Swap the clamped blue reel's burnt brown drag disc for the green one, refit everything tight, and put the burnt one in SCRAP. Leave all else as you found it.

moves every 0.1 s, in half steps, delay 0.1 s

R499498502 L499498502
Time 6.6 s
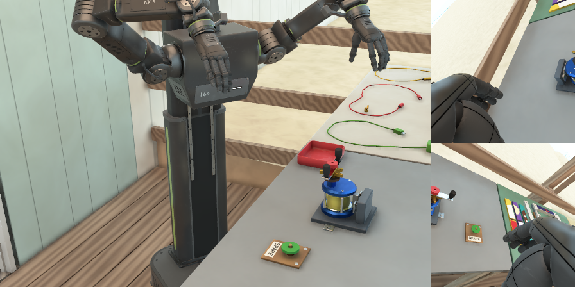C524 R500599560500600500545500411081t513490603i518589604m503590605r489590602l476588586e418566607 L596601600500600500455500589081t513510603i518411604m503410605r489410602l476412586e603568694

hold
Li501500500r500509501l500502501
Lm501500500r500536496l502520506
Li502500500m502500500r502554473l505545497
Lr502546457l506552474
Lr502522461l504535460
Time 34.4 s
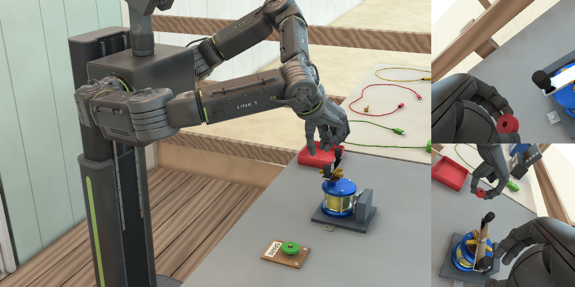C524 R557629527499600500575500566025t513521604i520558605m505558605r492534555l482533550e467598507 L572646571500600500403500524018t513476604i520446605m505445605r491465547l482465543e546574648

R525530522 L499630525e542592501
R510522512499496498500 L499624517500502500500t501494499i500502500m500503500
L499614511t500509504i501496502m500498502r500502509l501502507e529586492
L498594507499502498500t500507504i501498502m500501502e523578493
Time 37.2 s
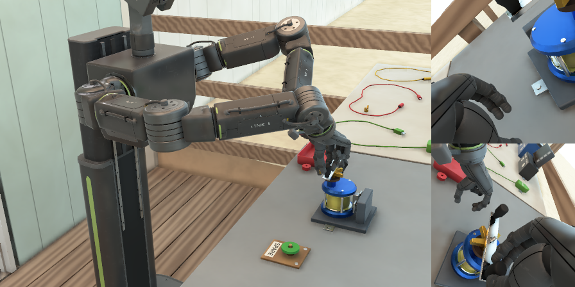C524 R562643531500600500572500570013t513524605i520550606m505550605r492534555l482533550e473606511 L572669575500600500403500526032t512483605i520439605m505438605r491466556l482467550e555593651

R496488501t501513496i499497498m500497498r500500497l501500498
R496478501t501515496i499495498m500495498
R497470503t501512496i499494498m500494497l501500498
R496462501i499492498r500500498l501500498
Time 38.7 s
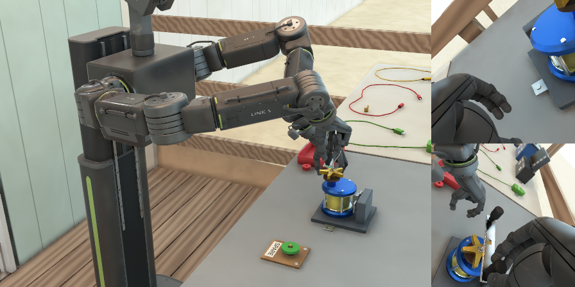C524 R562635531500600500572500570010t513527604i520550606m504550605r492534548l482534543e473602512 L572669575500600500403500526032t512483605i520439605m505438605r491466556l482467550e555593651

Rm501495498r500501499l500501499
hold
hold
R471502494e474498480 L499476484500510500500t500503500i500497500m500497500
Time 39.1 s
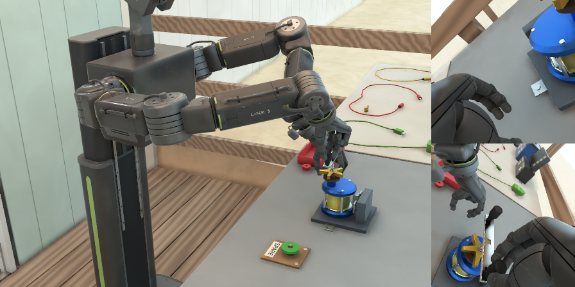C524 R562635531500600500572500570010t513527604i520550606m506550605r492535547l482535543e473602512 L572669575500600500403500526032t512483605i520439605m505438605r491466556l482467550e555593651

R444506485502502499500e447500459 L502450464500520500500t500509500i500491500m500491500
R411514473e416508439 L506420440500530500500t500511500i500489500m500489500
R390524465504502499500e400518433 L509404421500538500500
R379542462506500500500e386526435 L511396406499544498500m500496500
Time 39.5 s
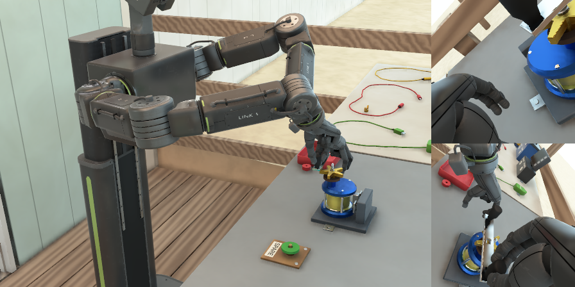C524 R553636528501600501572499569010t513527604i520550606m506550605r492535547l482535542e466602506 L573661569500600500407499536049t512491605i520430605m505430605r491466556l482467550e554590650

R379556464506500500500e386534443 L512398397499546498500
R384570466506500500500 L514404390498546499500
R393582468506502500500 L515416384498546501500
R405596473506502500500 L515438384498544501500
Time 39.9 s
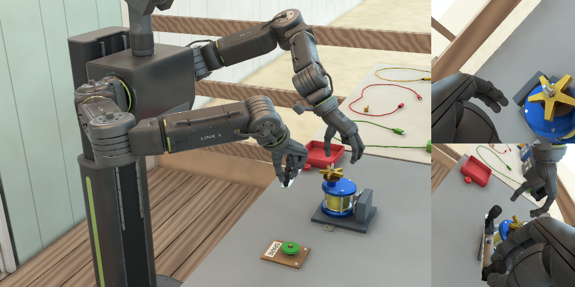C524 R535645522501600503573497569010t513527604i520550606m506550605r492535547l482535542e448607496 L575645553500600501418500558054t512494605i520427605m505427605r491466556l482467550e551586642

R416608476 L515462392498540499500
R437610483504500501500 L511494420498530499500
R455606488504500501500e463540496 L507516450498520499500
R474590495504500501500 L504522476
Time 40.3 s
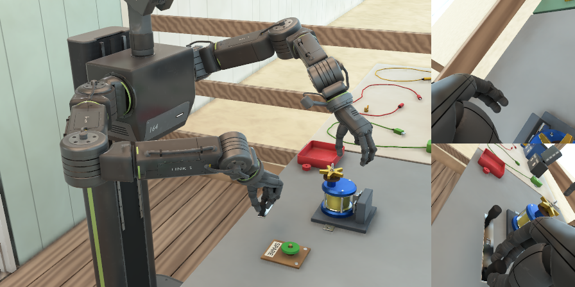C524 R522662518501600506573495568010t513527604i520550606m506550605r492535547l482535542e433615492 L577640536500600501432499574054t512494605i520427605m505427605r491466556l482467550e549589629

R485572500 L502514493
R492548502
R497534503t501509498i499494498m499496499r500501500
R499518502t500503499i499498499m500499499
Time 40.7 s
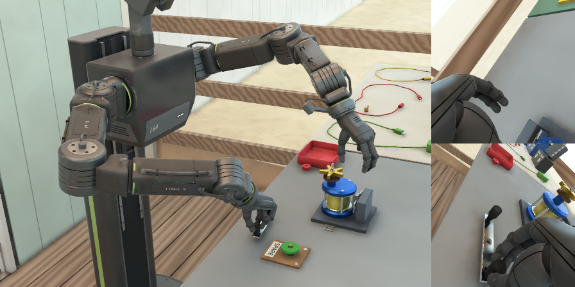C524 R520673517501600508573494568010t513527604i520550606m506550605r492535547l482535542e431620492 L578642534500600500434500576054t512494605i520427605m505427605r491466556l482467550e548592627

R499508502500502500500t500499500i500501500m500501500r500499500
Rt500499500i500502500r500499500
R499498502500500500500t500498500i500502500m500502500
Rt500498500i500502500m500503500
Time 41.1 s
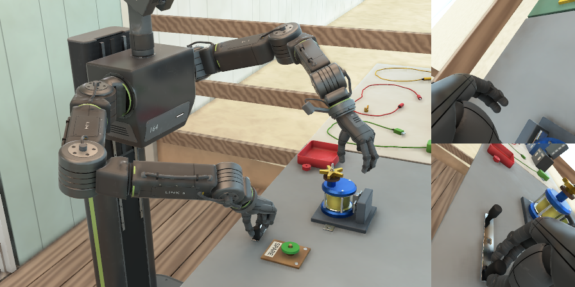C524 R520675517501600508574494567014t513526604i521552606m506552605r492535547l482535542e431621492 L578642534500600500434500576054t512494605i520427605m505427605r491466556l482467550e548592626

Rt500494500i500507500m500507500r500500501l500500501
R501490502t500494500i500507500m500507500r500499503l500499503
R501482502r499501504l500498505
R499468502t500498500r500499505l500499503
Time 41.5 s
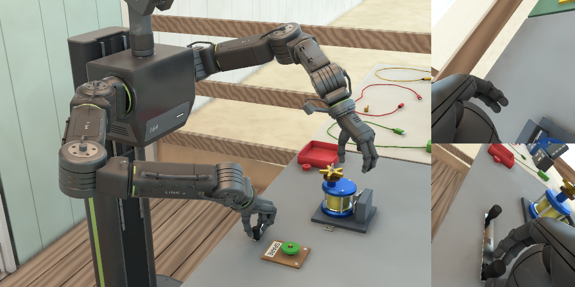C524 R520675517501600508573494568026t513520604i520558606m506558605r492534549l482534544e431621492 L578642534500600500434500575054t512494605i520427605m505427605r491466556l482467550e548592627

R499460502
R499458502r500500502l501499502
R499462504r500500503l501499503
R499474504r500500502
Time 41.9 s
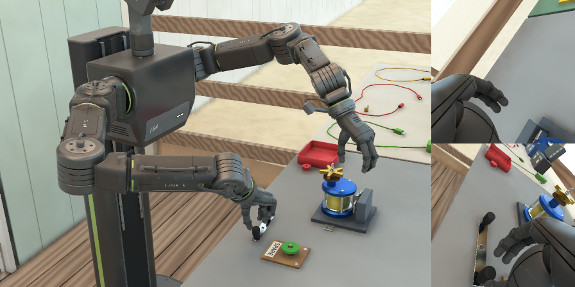C524 R520669517501600508573494568028t512519604i520560606m506560605r492534553l482533547e430619492 L578642534500600500434500575054t512494605i520427605m505427605r491466556l482467550e548592627

hold
R499494502r500500501l500500501
hold
hold
hold
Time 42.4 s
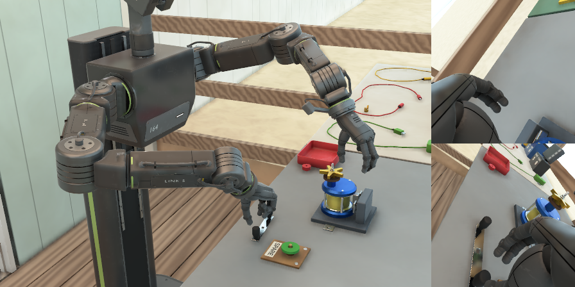C524 R520667517501600508573494568028t512519604i520560606m506560605r492534555l482532550e430618492 L578642534500600500434500575054t512494605i520427605m505427605r491466556l482467550e548592627

hold
hold
R501498504 L499500504
L500500506
hold
L499498504
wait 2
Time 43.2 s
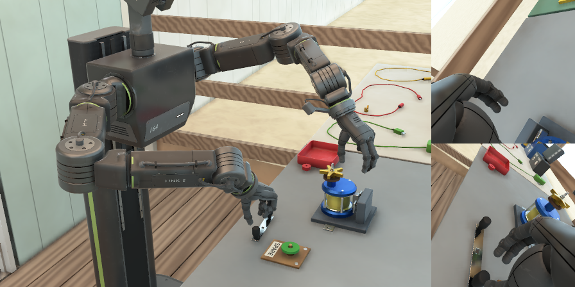C524 R520666517501600508573494568028t512519604i520560606m506560605r492534555l482532550e430618492 L578642534500600500434500575054t512494605i520427605m505427605r491466556l482467550e548592627

R517496485498500501500t500494500i499505500m500505500 L499514504e500504492
R536494467494500500500t500490500i499510500m500510500 L499528504e501510496
R559486446492500500500 L499542504e503516495
R573482434490500501500 L502544506e503518497
R576482433490500501500 L500532515
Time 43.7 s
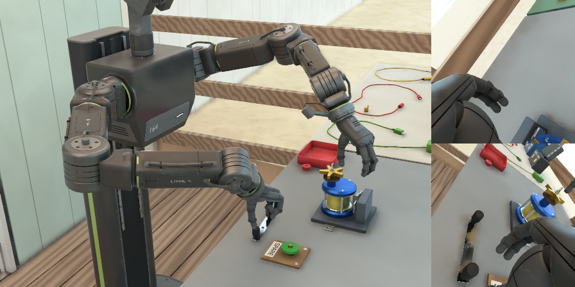C524 R524666513501600506573495568044t512511604i520568606m506568605r492534555l482532550e435618493 L578646534500600500434500575054t512494605i520427605m505427605r491466556l482467550e549593627

R570486439490500501500 L499518525
R550502457 L490504532
R530516475494500500500 L485500535
Re521500509 L478498531
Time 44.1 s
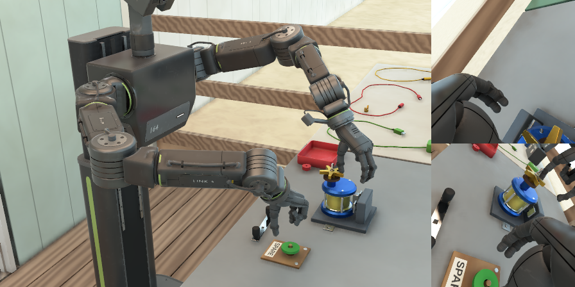C524 R536664502500600502573499568048t512509604i519569606m506570605r492534555l482532550e447617496 L578650537500600500434500575052t513492605i520427605m505427605r491466556l482467550e550594629

R503510497 L470498525t500504499
L454498513t500505499
L443498497
L446498472t501505500
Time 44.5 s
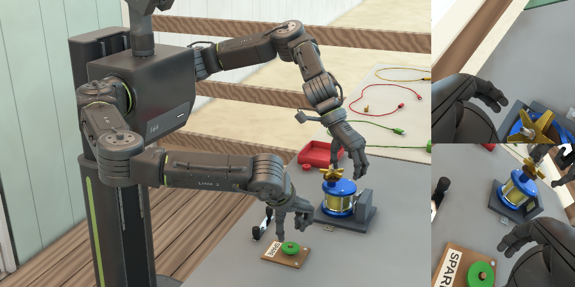C524 R538667501500600500573500568048t512509604i519569606m506570605r492534555l482532550e450617497 L574650541500600500434501575052t511492604i520427605m505427605r491466556l482467550e551592633

L462498448t503504500
L493498440
L526498445t504500500
L551498469t504498501e489526462
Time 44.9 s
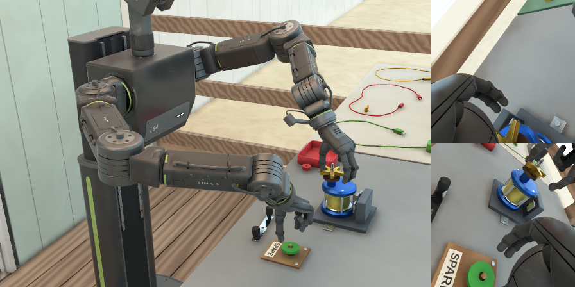C524 R538667501500600500573500568048t512509604i519569606m506570605r492534555l482532550e450617497 L568650535500600500434500576058t511498604i520427605m505427605r491466556l482467550e548592627

L563498501e501520487
L554498537t500496501e513504523
L534498561t498494500
L499498569t494496500
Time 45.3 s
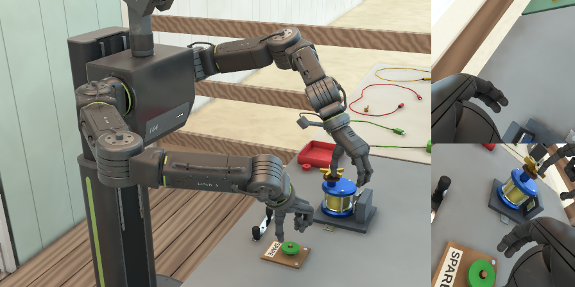C524 R537667500500600500573500568048t512509604i519569606m506570605r492534555l482532550e450617497 L575650531500600500434500575056t519497605i520427605m505427605r491466556l482467550e548595624

L468498563500502500500t490502500
L441498533t492506500
L432498501t496509500
L446498465t499508499
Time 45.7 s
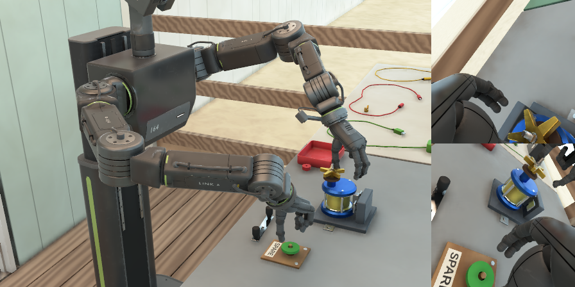C524 R538667501500600500573500568048t512509604i519569606m506570605r492534555l482532550e450617497 L574649540500600500435500576048t511488605i520427605m505427605r491466556l482467550e551591633

L471498442t502507499
L508500440t504504500
L536498450t505501500
L555498482t505498501e494522471
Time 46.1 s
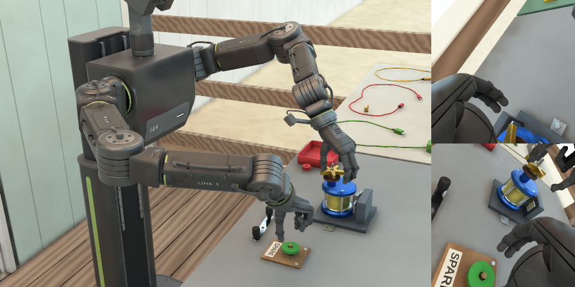C524 R538667501500600500573500568048t512509604i519569606m506570605r492534555l482532550e450617497 L568649534500600500435500576059t508499604i520427605m505427605r491466556l482467550e548592626

L562498514t503495500
L547498547t500494500
L523498566t496494500
L489498570t492498500
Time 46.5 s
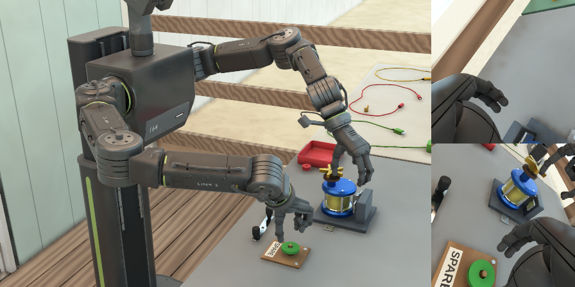C524 R537667500500600500573500568048t512509604i519569606m506570605r492534555l482532550e450617497 L576649532500600500435500576055t520495604i520427605m505427605r491466556l482467550e548595625

L456498556t491503500
L436498522t494506500e498478515
L434498486t497508500
L456498454t500508501
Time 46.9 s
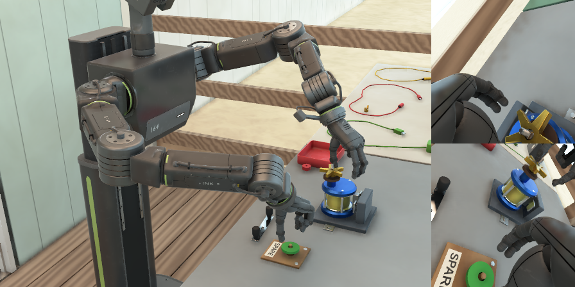C524 R538667501500600500573500568048t512509604i519569606m506570605r492534555l482532550e450617497 L573649541500600500435500576049t510489604i520427605m505427605r491466556l482467550e551591633

L484498438
L519498443t505503501
L547498460t506498501
L561500495t506495501
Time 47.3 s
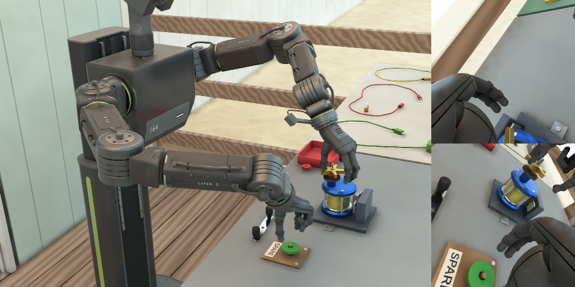C524 R538667501500600500573500568048t512509604i519569606m506570605r492534555l482532550e450617497 L568649533500600500435500576061t508501604i520427605m505427605r491466556l482467550e548592625

L560500527t502492500
L539500556t498491500e519496546
L510498572t495494499
L475496565t492499499
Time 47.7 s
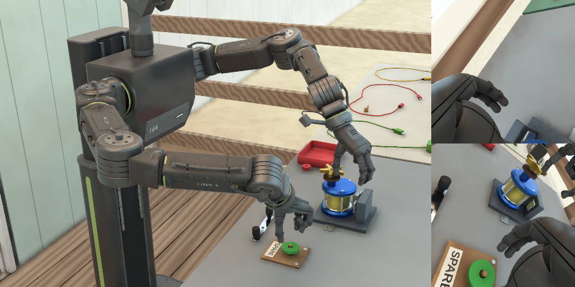C524 R537667500500600500573500568048t512509604i519569606m506570605r492534555l482532550e450617497 L576649533500600500435500576052t520492605i520427605m505427605r491466556l482467550e549595625

L447498546t493503500
L435498506t495507500
L440498473t498508500
L466498445t501508500
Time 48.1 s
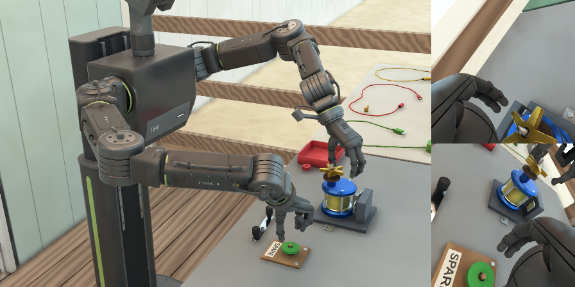C524 R538667501500600500573500568048t512509604i519569606m506570605r492534555l482532550e450617497 L572649541500600500435500576048t509488604i520427605m505427605r491466556l482467550e551591633

L497498437t504506500
L529498448t506503501e481522441
L554498472t506499501
L562498507t504497501
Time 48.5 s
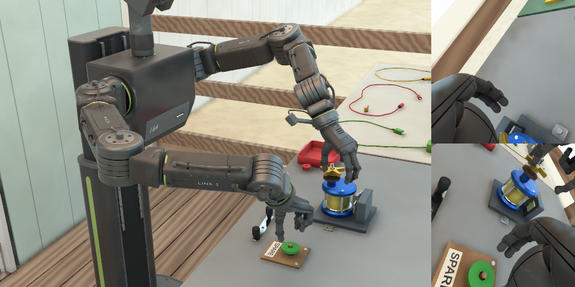C524 R537667501500600500573500568048t512509604i519569606m506570605r492534555l482532550e450617497 L569649532500600500435499576059t511499604i520427605m505427605r491466556l482467550e548593625

L555498539t500493501
L528498563t497493500
L497498571t492496500
L463498558t490502499
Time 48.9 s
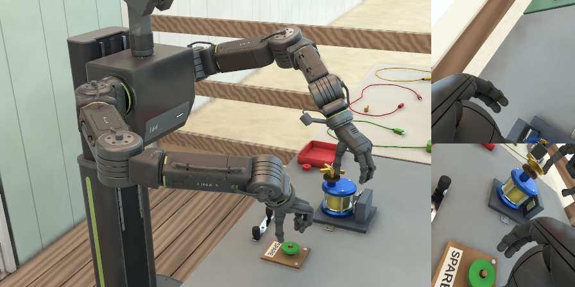C524 R537667500500600500573500568048t512509604i519569606m506570605r492534555l482532550e450617497 L577648534500600500435500576050t521490605i520427605m505427605r491466556l482467550e549594627

L440498536t493505499e502474529
L448498515t497503500e498484507
L468500505t501502500e496488499
Le499500496
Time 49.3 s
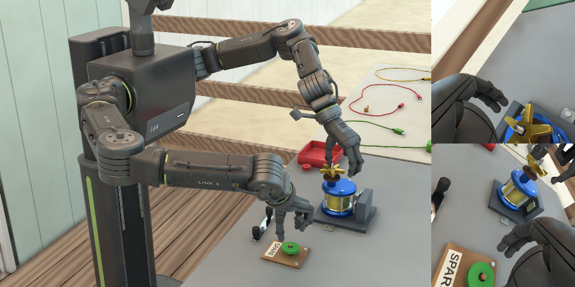C524 R538667501500600500573500568048t512509604i519569606m506570605r492534555l482532550e450617497 L571648541500600500435501576053t510493604i520427605m505427605r491466556l482467550e551591634

hold
hold
hold
hold
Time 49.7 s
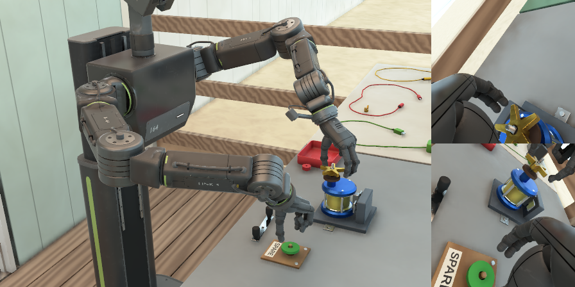C524 R538667501500600500573500568048t512509604i519569606m506570605r492534555l482532550e450617497 L569648541500600500435500576054t512494604i520427605m505427605r491466556l482467550e550590634

L495498505500504500500t500496500i500503500m500503500
L494500508500506500500t500494500i500505500m500505500
L494500510500508500500i500505500m500505500
Lt500495500i500505500m500505500
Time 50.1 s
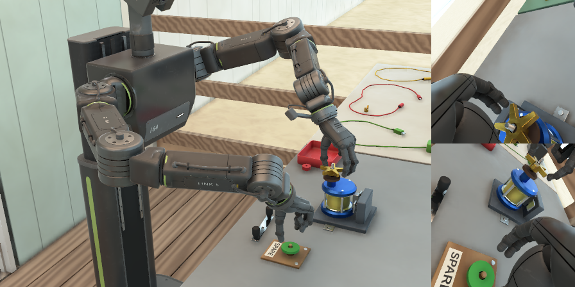C524 R538667501500600500573500568048t512509604i519569606m506570605r492534555l482532550e450617497 L569648541500600500436500577047t512490604i520431605m505431605r491466556l482467550e551590634

Lt500496500i500505500m500505500
L499498502500500500500t500496500i500505500m500505500
Lt500496500i500505500m500505500
Lt500496500i500505500m500505500
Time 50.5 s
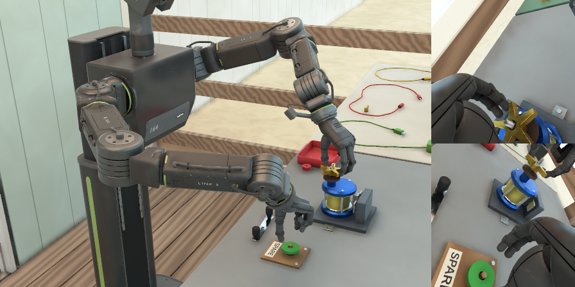C524 R538667501500600500573500568048t512509604i519569606m506570605r492534555l482532550e450617497 L569649542500600500438500578036t512485604i520436605m505436605r491466556l482467550e551590635

Li500505500m500505500
L499498502500498500500t501496500i501500500m500505500
L499498502500492500500t501496500i500499500m500505500
L499498502500484500500t501496500m500500499
